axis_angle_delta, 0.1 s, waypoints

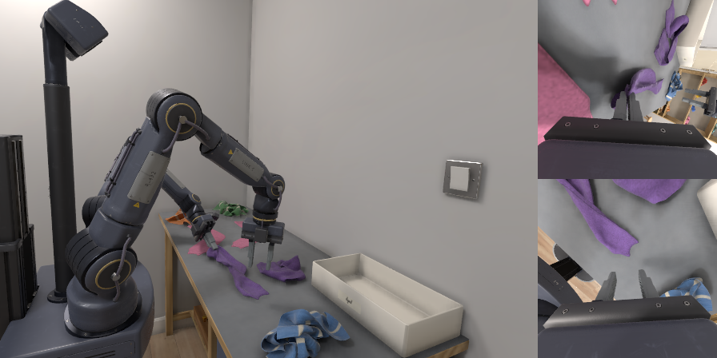R 443 -169 875, -6 4 -100, 82 -56 -7, 39. L 417 183 797, 24 -75 -62, 19 -58 79, 3. Base. Camera 94 -906 1231, 44 89 -14, 90 -44 4

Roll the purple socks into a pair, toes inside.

right position: 0.3 0.5 -0.4; rotation: -0.04 -0.11 0.99 4.4
left position: 0.0 0.0 0.1; rotation: -0.09 0.09 -0.99 0.3; gripper: 0.0
base: 0.0 0.0 0.0
